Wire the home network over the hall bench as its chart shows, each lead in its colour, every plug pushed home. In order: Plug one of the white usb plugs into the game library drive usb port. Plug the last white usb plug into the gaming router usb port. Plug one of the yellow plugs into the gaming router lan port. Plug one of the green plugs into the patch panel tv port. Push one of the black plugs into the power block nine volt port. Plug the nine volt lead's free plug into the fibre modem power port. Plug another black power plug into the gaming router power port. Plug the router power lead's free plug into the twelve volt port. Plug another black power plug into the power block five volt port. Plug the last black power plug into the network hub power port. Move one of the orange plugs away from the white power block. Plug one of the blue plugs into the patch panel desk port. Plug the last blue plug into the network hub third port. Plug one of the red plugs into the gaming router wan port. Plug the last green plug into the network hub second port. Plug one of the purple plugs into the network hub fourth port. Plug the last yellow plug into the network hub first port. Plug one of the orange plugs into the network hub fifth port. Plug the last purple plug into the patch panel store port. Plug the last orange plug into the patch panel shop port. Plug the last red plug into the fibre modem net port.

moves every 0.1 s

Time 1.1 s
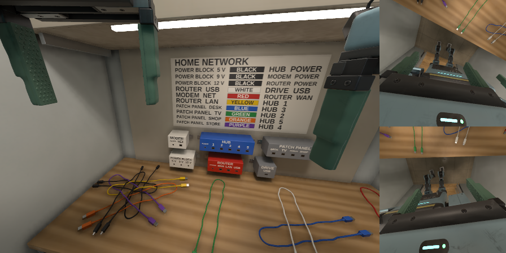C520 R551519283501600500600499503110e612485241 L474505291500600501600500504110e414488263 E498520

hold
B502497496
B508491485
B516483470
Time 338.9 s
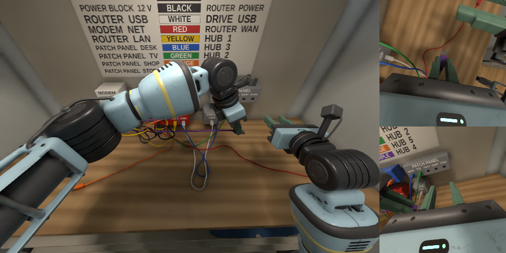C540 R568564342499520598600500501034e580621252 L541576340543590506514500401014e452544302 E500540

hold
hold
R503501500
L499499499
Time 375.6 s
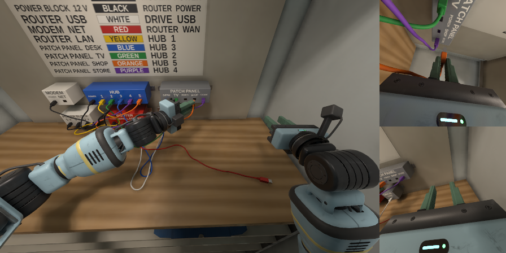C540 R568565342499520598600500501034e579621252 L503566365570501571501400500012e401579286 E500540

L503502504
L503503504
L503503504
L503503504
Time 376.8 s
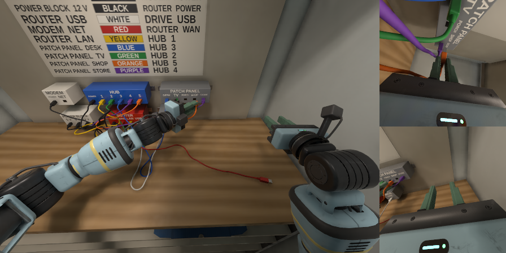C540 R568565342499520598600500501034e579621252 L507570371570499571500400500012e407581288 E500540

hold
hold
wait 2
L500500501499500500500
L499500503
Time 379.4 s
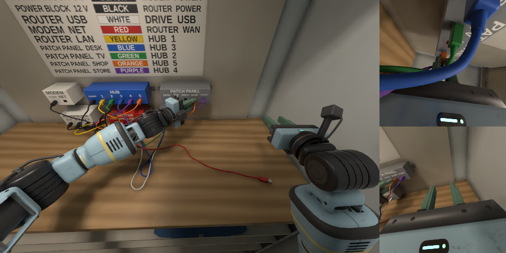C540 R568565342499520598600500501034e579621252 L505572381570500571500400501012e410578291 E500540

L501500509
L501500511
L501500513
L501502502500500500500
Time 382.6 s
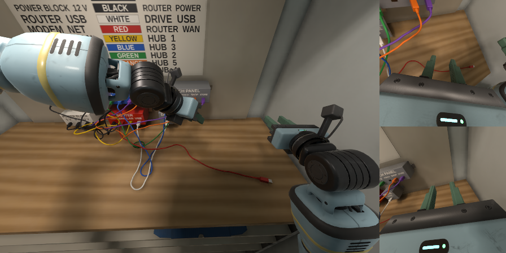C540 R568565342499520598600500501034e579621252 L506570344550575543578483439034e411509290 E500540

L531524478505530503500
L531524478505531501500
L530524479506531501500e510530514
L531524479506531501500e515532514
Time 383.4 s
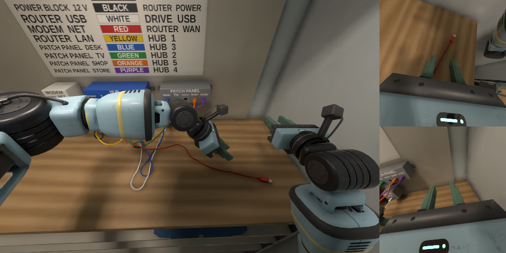C540 R568564342499520598600500501034e579621252 L534592325568573498499497400034e424539302 E500540

L549523478503521498500e547531506
L554521481501515498500e552526502
L551518485500510498500e550522498
L544513488500507498500e544517495
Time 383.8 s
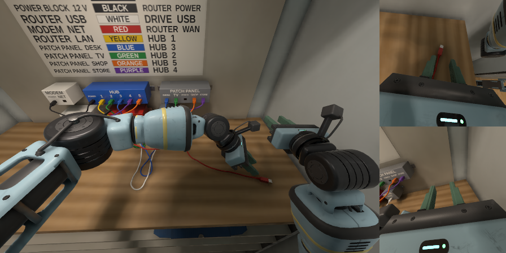C540 R568565342499520598600500501034e579621252 L556600318568571484478499403034e445551303 E500540

L534511490500505498500
L526509492500503499500
L516505496
hold
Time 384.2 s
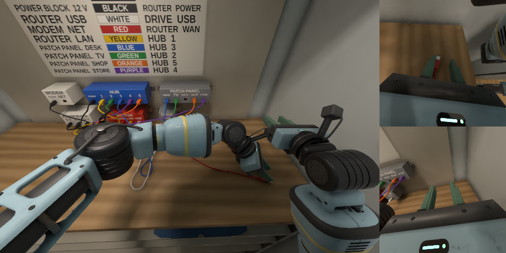C540 R568565342499520598600500501034e579621252 L566604315568571481474499404034e457556301 E500540

L500500501501500500500
L499500501
hold
hold
L498508503
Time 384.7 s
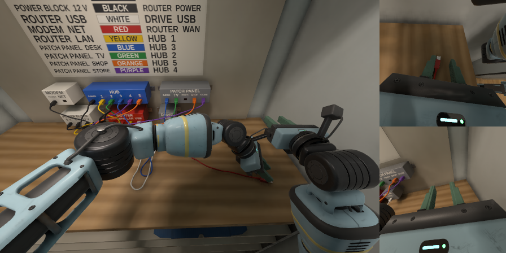C540 R568565342499520598600500501034e579621252 L566604315568571481473500404034e457556301 E500540

L497515505
L496518506500499500500
L497517506
L499516504500499500500
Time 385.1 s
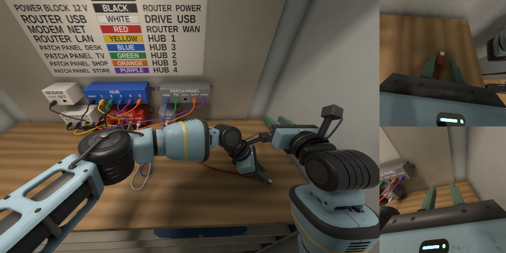C540 R568565342499520598600500501034e579621252 L564610318568571482474500403034e457560300 E500540

L501513501
L502510500
L502508500e503501499
hold
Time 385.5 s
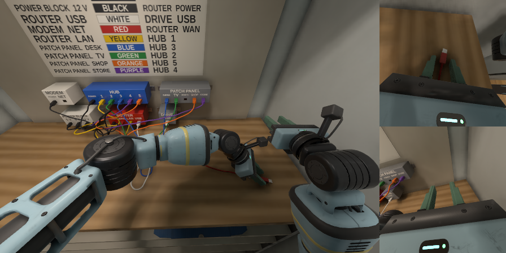C540 R568565342499520598600500501034e579621252 L565615318568571482475500403034e458563299 E500540

hold
hold
hold
L500502500
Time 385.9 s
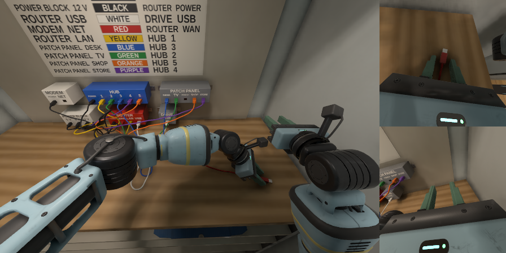C540 R568564342499520598600500501034e579621252 L565615318568571482474500403034e458562299 E500540

L500503500
hold
hold
L500502500
L500503500
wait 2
L502502499
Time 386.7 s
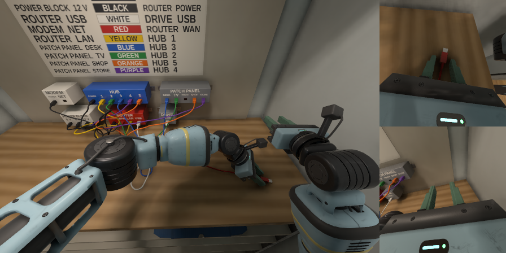C540 R568564342499520598600500501034e579621252 L565616318569570482474500403034e458563299 E500540

L504501499
L505501498
hold
L502501499
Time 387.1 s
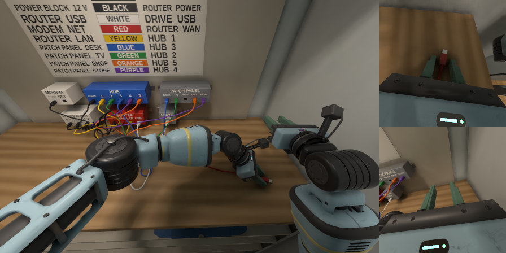C540 R568565342499520598600500501034e579621252 L566616318568571482475500403034e459563299 E500540

hold
L501501500499500500466
hold
L500502499
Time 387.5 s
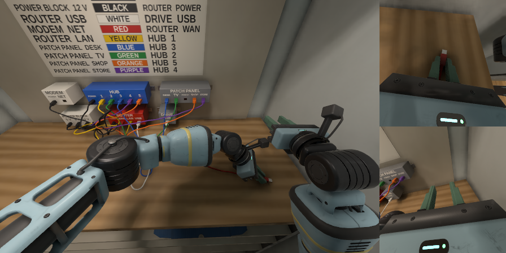C540 R568564342499520598600500501034e579621252 L566616318568571482475500403014e460563298 E500540

hold
L499502499500500500500
hold
L500502500
hold
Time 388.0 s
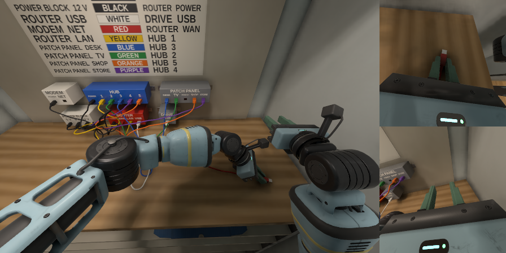C540 R568564342499520598600500501034e579621252 L566616318569570482475500403014e459563299 E500540

hold
L492493502500499500500
L483484504500498500500
L473472508500496500500
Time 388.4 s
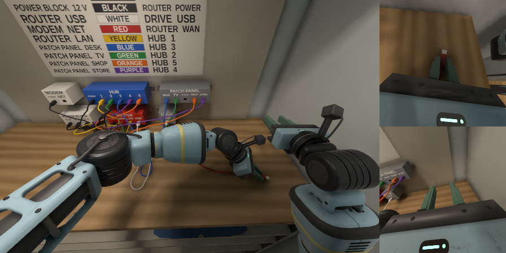C540 R568564342499520598600500501034e579621252 L562611319569570484477500403014e455561300 E500540

L466466509500495500500e462471510
L458463510500493501500
L452464509500490501500
L447467508499488501500
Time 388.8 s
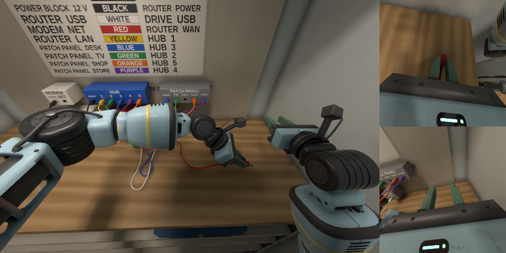C540 R568565342499520598600500501034e579621252 L543596322570571494491500400014e436548303 E500540

L446468508499487501500e446463493
L445470508500486502500
L445470508500486502500
L444471507499486502500e450472479
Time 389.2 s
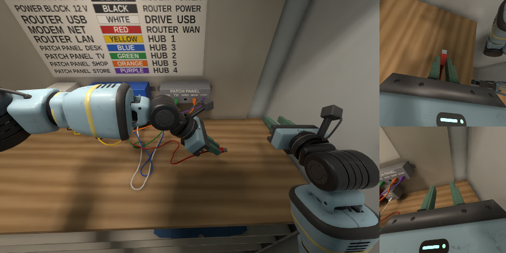C540 R568565342499520598600500501034e579621252 L522585325569572506509500400014e413533298 E500540

L443472508499486501500e452474475
L442474507500485501500
L441476507500484501500
L440479506500484501500e455488464
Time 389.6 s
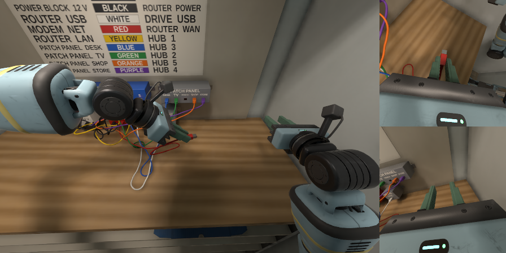C540 R568564342499520598600500501034e579621252 L494572327565572523534500406014e392523286 E500540

L439480505500484500500e456494461
L438480505500484500500e459498459
L437481505500483500500e463502458
L437482505500483500500e466506457
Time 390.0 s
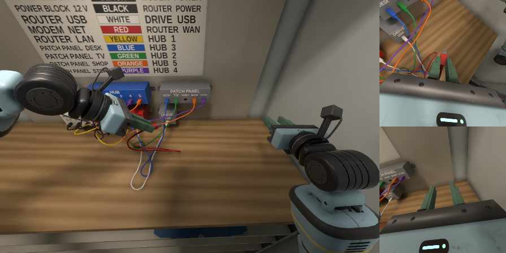C540 R568565342499520598600500501034e579621252 L468563329558572539556499417014e374522268 E500540

L437482505500483500500e471508458
L437482506500483500500e474511459
L436484507501483500500e479513462
L435489509501482501500e482513464
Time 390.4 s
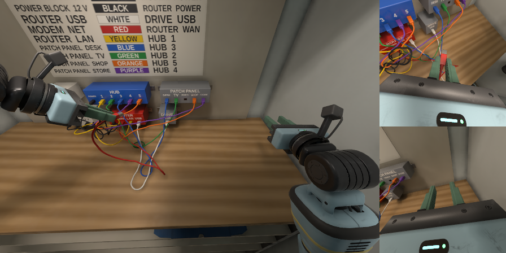C540 R568565342499520598600500501034e579621252 L445557330549571551572499431014e363527250 E500540

L434493510500482501500
L434497511499482500500
L434499512500481500500
L435500513500481501500
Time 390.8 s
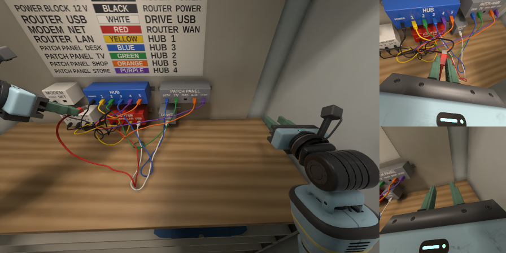C540 R568565342499520598600500501034e579621252 L414555335532571563590499456014e358534238 E500540

L435501513500481501500
L436503515500482500500
L438506519500483500500
L442511526500484501500
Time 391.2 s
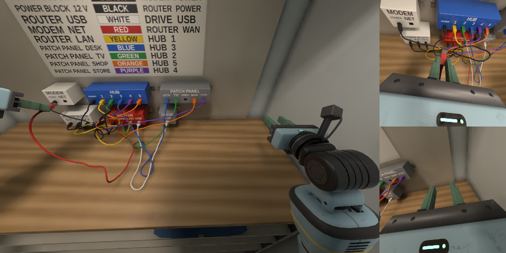C540 R568565342499520598600500501034e579621252 L386557342514571569598499481014e357538233 E500540

L448515532500485501500
L456517534500487500500
L465518534500490500500
L476519532501493501500
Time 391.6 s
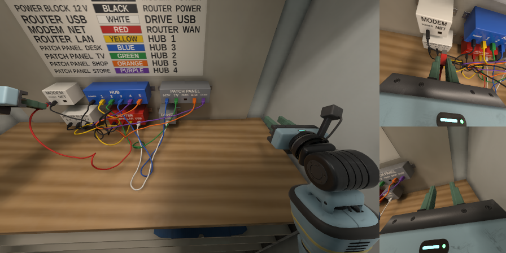C540 R568565342499520598600500501034e579621252 L368564355502571570600499498014e359537241 E500540

L486520531501496501500e509494524
L495518527e509493523
L500515523500499500500
L502513517
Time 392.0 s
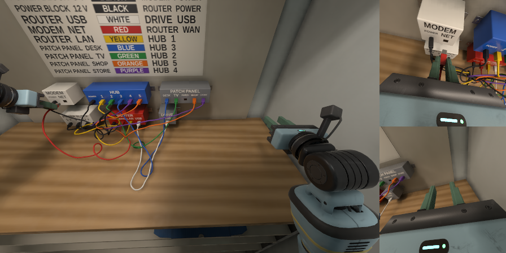C540 R568565342499520598600500501034e579621252 L365572366499571570600500501014e362535250 E500540

L502509513
L501504507
hold
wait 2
L500500500
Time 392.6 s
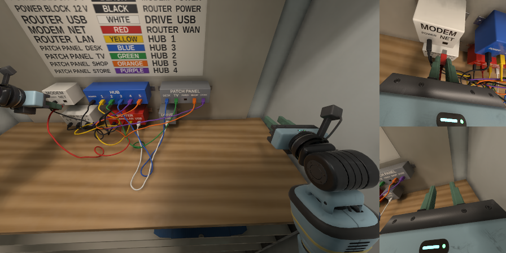C540 R568565342499520598600500501034e579621252 L366573368499571570600500501014e363535254 E500540

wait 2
L500500501
L499499503
L499498505501501500500
L499499505
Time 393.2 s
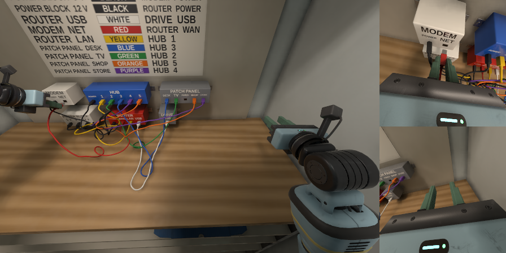C540 R568565342499520598600500501034e579621252 L365573370500571571600500500014e364535255 E500540

L500500505
L500500506
L500500506
L500500505
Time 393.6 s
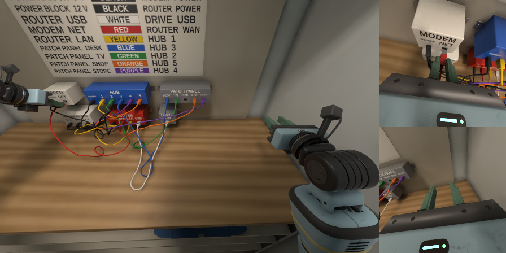C540 R568565342499520598600500501034e579621252 L365573372500571571600500500014e365535257 E500540

L500500505
L501500506
L501500506
L501501507
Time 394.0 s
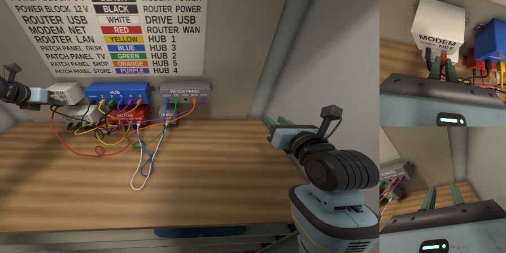C540 R568565342499520598600500501034e579621252 L365573374500571571600500500014e366535259 E500540

L501501507
L501501507
L501501509500500500500
L501502510
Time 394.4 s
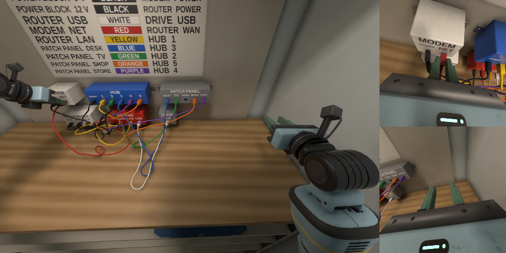C540 R568565342499520598600500501034e579621252 L365573376500571570600500500014e367534262 E500540

L501502512
L501502510
L500501502501500500500
hold
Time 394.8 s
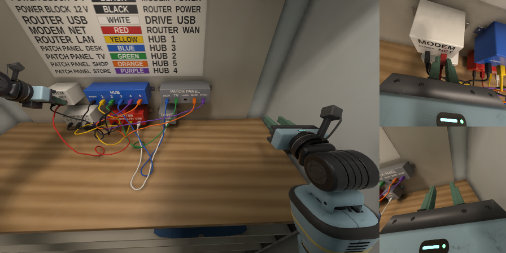C540 R568565342499520598600500501034e579621252 L365573376499571570600500501014e368534262 E500540

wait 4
L500501501500500500500
hold
hold
hold
L500500500
hold
hold
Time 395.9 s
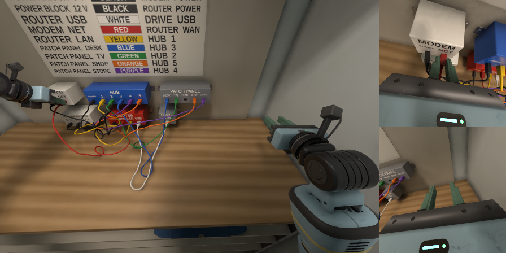C540 R568565342499520598600500501034e579621252 L365573376499571570600500501014e367534261 E500540

hold
L500500500500500500512
hold
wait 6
L500499499
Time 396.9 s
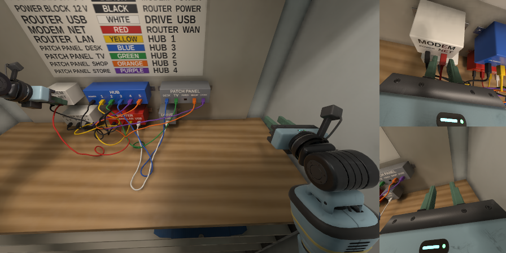C540 R568565342499520598600500501034e579621252 L365573376499571570600500501026e367534261 E500540

L500492492501501500500
L500483482
L499474470501502500500
L498471462501503500506
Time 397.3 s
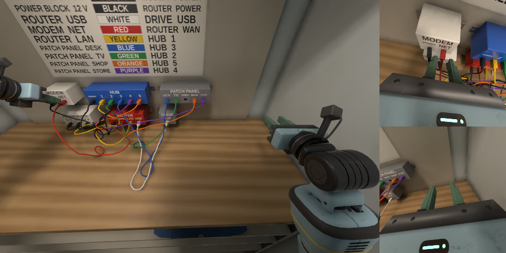C540 R568565342499520598600500501034e579621252 L365568371500570571600500500026e363534254 E500540

L497477459502506500500
L497484462503508500506
L497490469503508500500
L498494477502506500500
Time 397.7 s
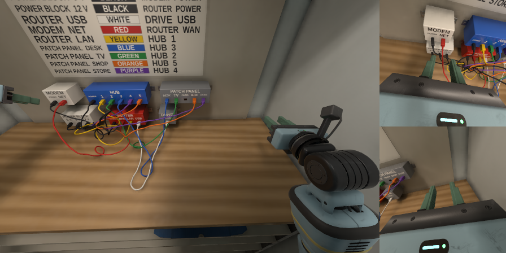C540 R568565342499520598600500501034e579621252 L364558353507567574599500490034e358538238 E500540

L500498488
hold
L500500500
hold
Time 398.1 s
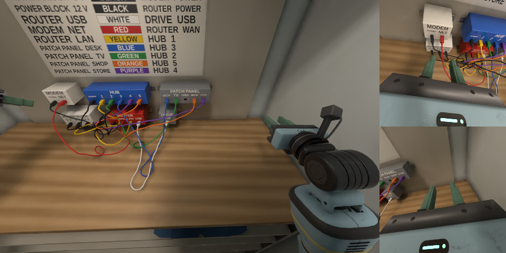C540 R568565342499520598600500501034e579621252 L364558350509567574599500487034e357539235 E500540

L500500500500501500500
hold
hold
hold
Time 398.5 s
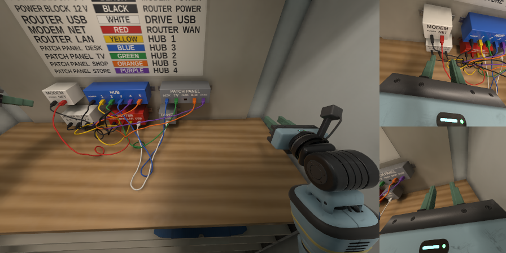C540 R568565342499520598600500501034e579621252 L364558350510567574599500486034e357539235 E500540

hold
hold
hold
hold
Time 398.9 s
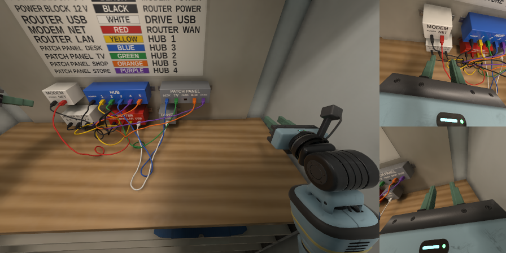C540 R568565342499520598600500501034e579621252 L364558350510567574599500486034e357539235 E500540

hold
hold
hold
hold
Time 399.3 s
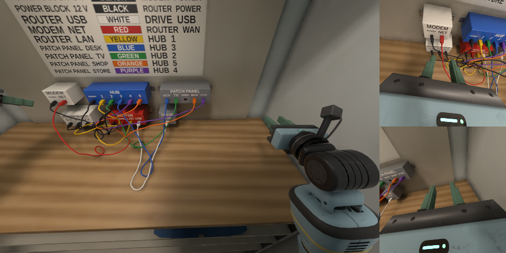C540 R568565342499520598600500501034e579621252 L364558350510567574599500486034e357539235 E500540

done
